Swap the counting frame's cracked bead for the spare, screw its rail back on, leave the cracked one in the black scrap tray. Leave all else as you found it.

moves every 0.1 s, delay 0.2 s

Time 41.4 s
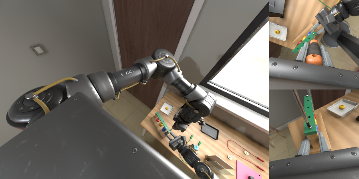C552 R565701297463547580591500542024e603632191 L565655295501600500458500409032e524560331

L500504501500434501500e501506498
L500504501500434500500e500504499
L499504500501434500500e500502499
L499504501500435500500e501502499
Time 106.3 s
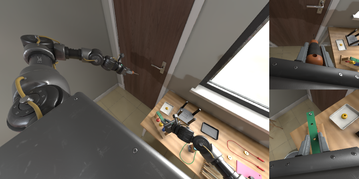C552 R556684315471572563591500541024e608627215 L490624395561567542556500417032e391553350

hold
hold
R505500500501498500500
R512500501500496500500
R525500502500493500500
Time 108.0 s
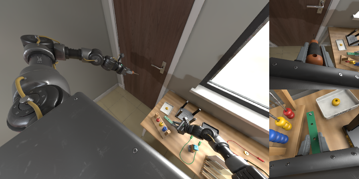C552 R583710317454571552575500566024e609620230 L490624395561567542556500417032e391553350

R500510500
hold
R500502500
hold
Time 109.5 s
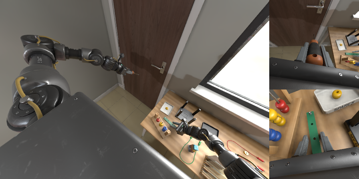C552 R584716317454572552575500566036e605621236 L490625395561567542556500417032e391553350

R491456499497502499500
R485450497496504497500
R481448498495506496500
R478452498494506496500
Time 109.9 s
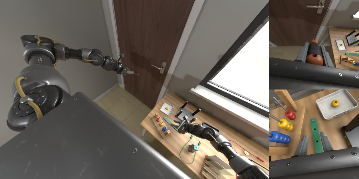C552 R582704316455574551576501565036e614617229 L490625395561567542556500417032e391553350

R470466498492508496500
R464482497490510494500
R458494496488512493500
R459499496488512492500
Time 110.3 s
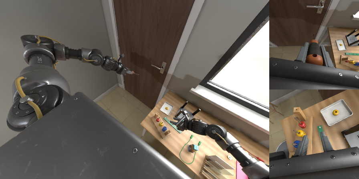C552 R574686316464580548582501558036e620613226 L490624396561567542556500417032e391553350

R467501497491510494500
R479500498494507496500
R491500498497503498500
hold
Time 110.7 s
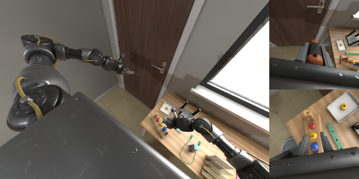C552 R559684314479589540590501544036e612615236 L490625395561567542556500417032e392553350

hold
R500501500
hold
R499502500
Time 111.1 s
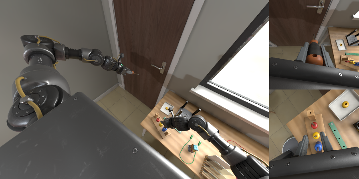C552 R557684314482591538591500542036e609616239 L490624395561567542556500417032e391553350

R500506500
R500514500
R501523499
R500527499
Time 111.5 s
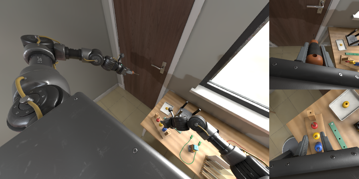C552 R557685314482591538591500542036e609616238 L490625395562567542556500417032e392553350

R500528500501501499500
R500526500
R500522500
R500518500500500500500
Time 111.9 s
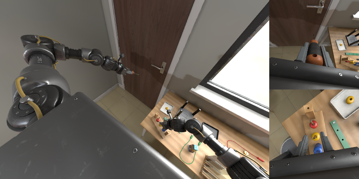C552 R556695314482591538591500542036e606619237 L490625395561567542556500417032e391553350

R500514500
R501509500
hold
hold
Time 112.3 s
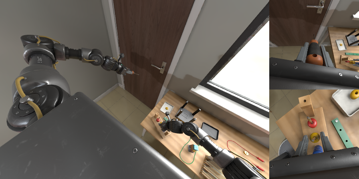C552 R556703314483591539591500541036e604622237 L490625395561567542556500417032e391553350

R500500500
hold
R500500500500500500495
hold
hold
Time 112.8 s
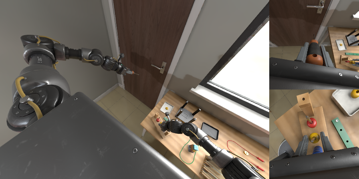C552 R557704314483591539591500541036e603622237 L490625395561567542556500417032e391553350

R500500499500500500495
hold
R500500499500500500495
hold
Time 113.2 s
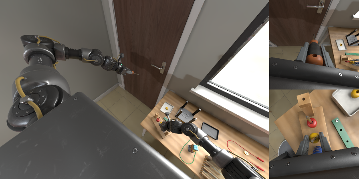C552 R557704314483591539591500541030e603622237 L490625395561567542556500417032e391553350

R500500500
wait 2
R500493500
R500486500
R500475500
R501467500
R500461500
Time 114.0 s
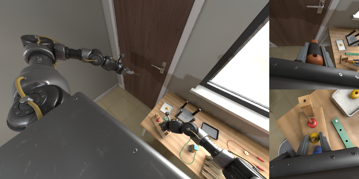C552 R556701314483591539591500541029e604621236 L490625395561567542556500417032e391553350

R501462499
R502469496
R505478492
R511488484500505501500
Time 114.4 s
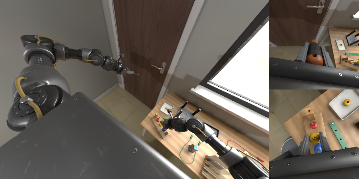C552 R557688314483590539591499541029e609617238 L490625395561567542556500417032e391553350

R517495476500512501500e511505474
R525500466500521500500
R530500459500528500500
R533501454500533500500
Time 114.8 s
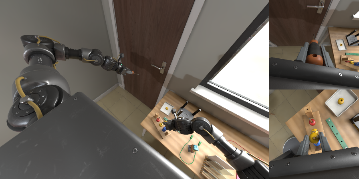C552 R561682308485590540594500535029e613616233 L490625395562567542556500417032e391553350

R533503454500533500500
R529512460500528500500
R523523469500521500500
R514540479499512500500
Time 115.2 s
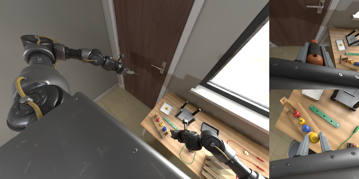C552 R573682292502590543600500495029e617619216 L490624396562567542556500417032e391553350

R508552487500505500500
R506556492
R505552494501500499500
R504541497
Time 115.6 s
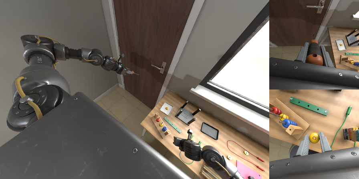C552 R579696282510591540597501475029e617622204 L490624396561567542556500417032e391553350

R501531498
R500520499
R500514500
R500508500
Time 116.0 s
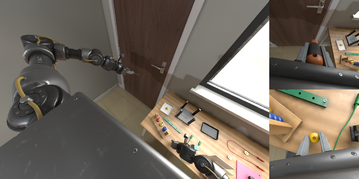C552 R581713280511591541597500474029e614625203 L490624395561567542556500417032e391553350

hold
hold
hold
R500500500500500500510
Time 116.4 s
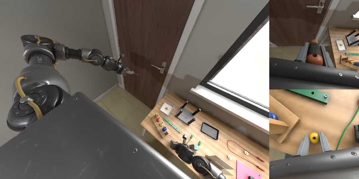C552 R581717280511591541597500475029e612626203 L490624395561567542556500417032e391553350

R500500500500500500506
hold
hold
hold
hold
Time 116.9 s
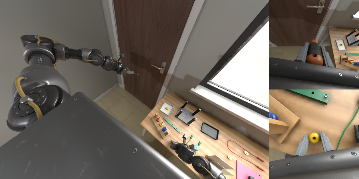C552 R581717280511591541597500475035e612626203 L490625395561567542556500417032e391553350

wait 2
R500494500
R500486501
R500473502
R499463503
R497451505
R493445508
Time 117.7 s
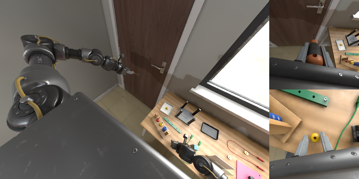C552 R580712281511591541597500475035e614624203 L490624395561567542556500417032e391553350

R490447513499496500500
R486456520497490500500
R480473530494481499500
R473488538492474499500
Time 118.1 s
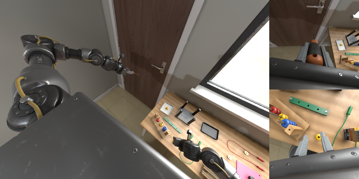C552 R578692284510591541597500476035e617622204 L490624396561567542556500417032e391553350

R468497544491468499500
R467500545491467499500
R469500541492470499500
R473499535493476500500
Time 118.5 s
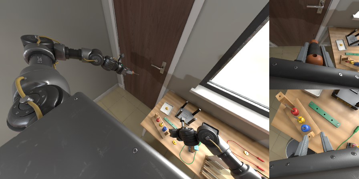C552 R569685297499594535600498508035e612620226 L490625395561567542556500417032e391553350

R481499525496486500500
R488500517498494500500
R494500508
hold
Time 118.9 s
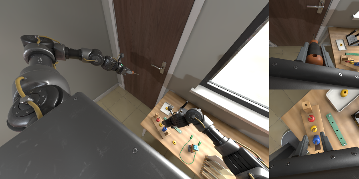C552 R559685311490597524592500540035e604614247 L490625395561567542556500417032e392553350

hold
hold
hold
R500506500
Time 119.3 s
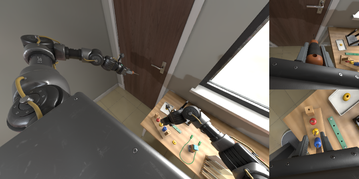C552 R557685314489597523591500541035e602614249 L490624395561567542556500417032e391553350

R500513500
R500523499
R501530499501499500500
R501534498
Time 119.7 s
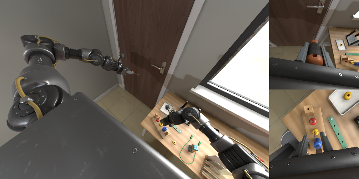C552 R557688314490597523591500541035e602615249 L490625395561567542556500417032e391553350

R501533499
R500529499
R500524500
R500519499
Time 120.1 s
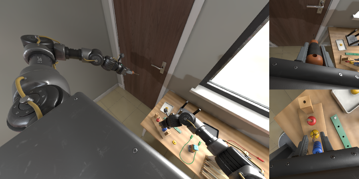C552 R557701313489597524591500542035e599618246 L490624395561567542556500417032e391553350

R500514500
R500508500
R500503500
hold
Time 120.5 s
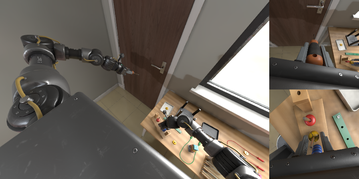C552 R557708313489597524591500542035e597621246 L490624395561567542556500417032e391553350

hold
R500499500500500500495
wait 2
R500500500500500500495
hold
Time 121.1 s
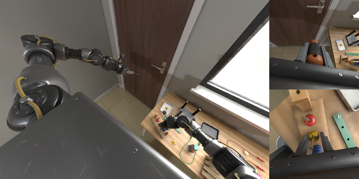C552 R557708313489597524591500542031e597621246 L490624395561567542556500417032e391553350

R500500500500500500495
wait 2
R500494499
R500486499
R500475500
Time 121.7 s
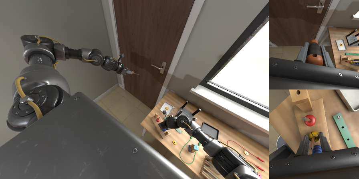C552 R557708313489597524591500542029e597621246 L490625395561567542556500417032e391553350

R500467500
R500462500
R501462499
R502462500499501501500
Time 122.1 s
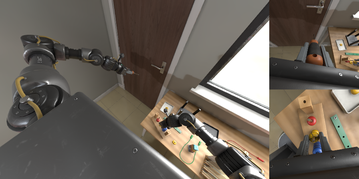C552 R557698313489596524591499542029e600619246 L490624395561567542556500417032e391553350

R506464499499502501500
R519469498500506500500e518482503
R533476496500510500500e528475499
R548479495500514500500e537467494
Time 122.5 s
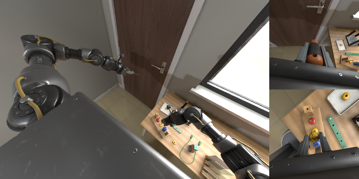C552 R559683313489596524592500540029e604614248 L490625395562567542556500417032e391553350

R558478494500517500500e540465489
R562477493500518500500e537469483
R563477492499518500500e535468482
R563477492499518500500e531469481
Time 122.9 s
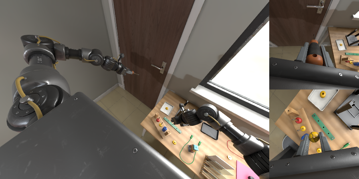C552 R578675311495596526598500521029e617602246 L490625395561567542556500417032e391553350

R563477493500518500500e527473480
R563477493500519500500e525474478
R562477493500518500500e523470481
R563477492500518500500e520470483
